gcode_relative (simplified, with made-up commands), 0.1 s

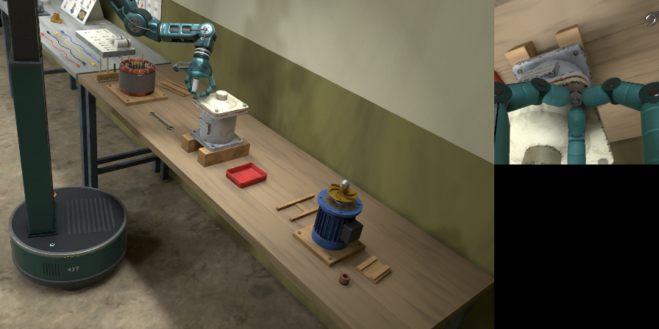R 490 -282 226, 1 0 -100, 50 87 1, 15, tips 0 -16 136, 13 8 136, -14 8 136. Base. Camera -3 -1971 986, 35 79 -51, 94 -33 13

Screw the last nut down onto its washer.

G91 G1 X-0.6 Y-0.8 Z-0.1 A-0.1 B0.0 C11.7 S17.3
